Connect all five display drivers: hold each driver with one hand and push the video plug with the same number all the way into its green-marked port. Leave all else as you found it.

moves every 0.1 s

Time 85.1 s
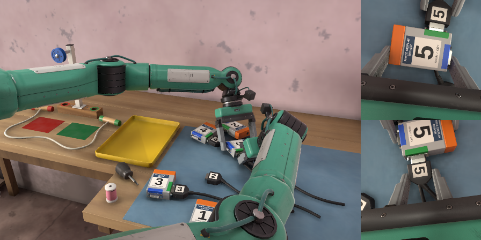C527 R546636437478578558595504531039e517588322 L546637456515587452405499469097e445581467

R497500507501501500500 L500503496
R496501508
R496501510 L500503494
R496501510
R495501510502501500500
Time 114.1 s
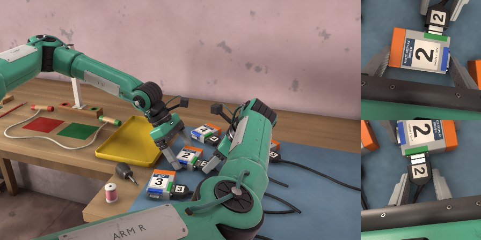C527 R517637431450584522540500591039e512588331 L503638442551583477459500409097e392571491

R496499500 L500502498
R494500501 L501502498
R492500502 L501503498
R490501503 L502503498
R489502503
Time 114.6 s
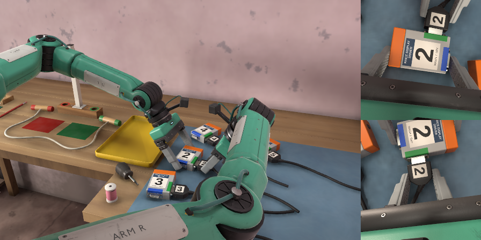C527 R516637431451584522541500591039e512588331 L503638442551583477459500409097e392571491

R488502504501499502500
R488502504
L503503497
R490501503 Le509498499
hold
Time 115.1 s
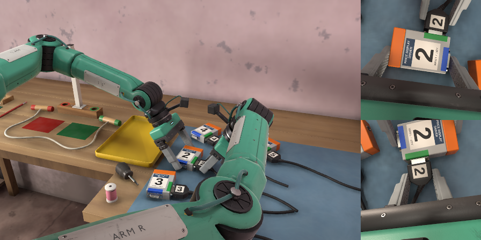C527 R515637431450584522541500591039e512588331 L503638442551583477459500409097e392570491

hold
R493500502 L502502498
R495499500500500501500 L501502498
R498499499 L500501498
R501498498 L499501499
hold
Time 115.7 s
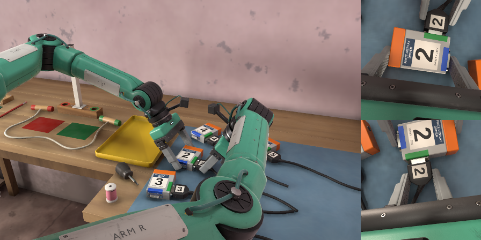C527 R515637431450584522540501591039e512588331 L503638442551583477459500409097e392570491

R501498498500500500500
R500498498 L499500499
R499498498 L499499499
hold
hold
R499498499501500500518 L499499499500499501514
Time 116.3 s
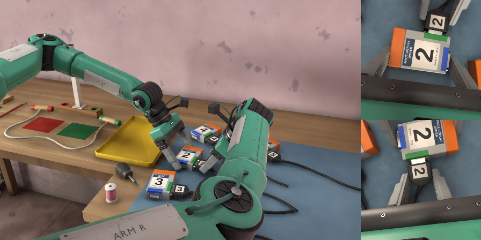C527 R515637431450584522541501591039e512588331 L503638442551583477459500409097e392570491

hold
hold
hold
hold
hold
R499488498 L499486499
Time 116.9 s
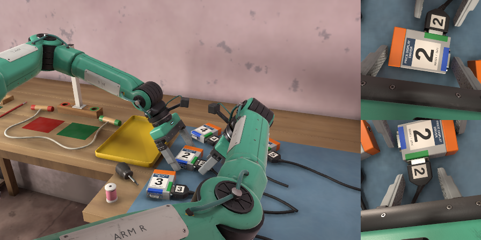C527 R515636431449583522541500591057e512588331 L503637442551583477460500408110e392570491

R499475497 L498472499
R497466491 L493464502
R495464484 L486462506
R495462476 L480461510
R494461472 L476462512
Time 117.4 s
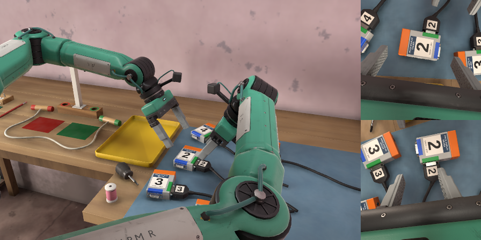C527 R514618424450584522541500591057e518582323 L497618446551583478460500408110e383565491

R494466472 L477466513501501499500
R494472475 L479472512
R495479480 L483480509
R497484484 L487485506
R498492491 L493491503
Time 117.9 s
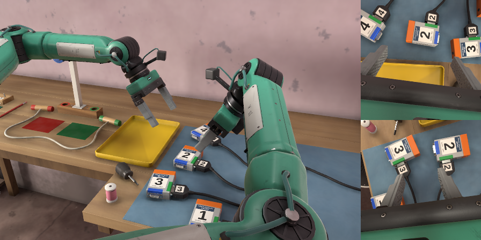C527 R511607414450584522541500591057e524577311 L488606451552583478459501409110e370564491

R499497496
hold
hold
hold
R499499498500500499500
hold
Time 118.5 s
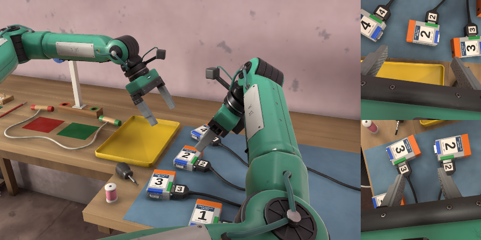C527 R511607413450584522540500591057e524577310 L488606451551583478459501409110e370564490

hold
hold
hold
hold
hold
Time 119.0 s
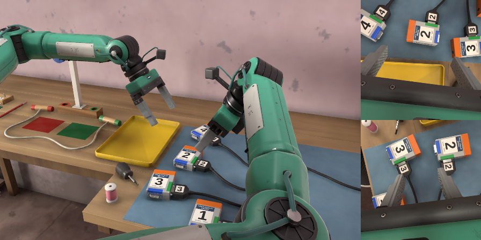C527 R511607413450584522541500591057e524577310 L488606451551583478459501409110e370564490

hold
hold
hold
hold
hold
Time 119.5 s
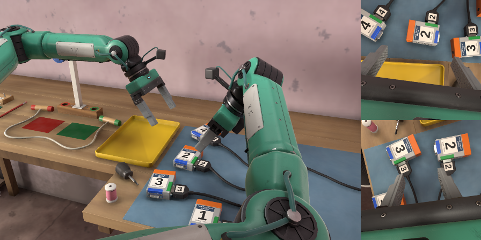C527 R511607413450584522541500591057e524577310 L488606451551583478459501409110e370564490

done
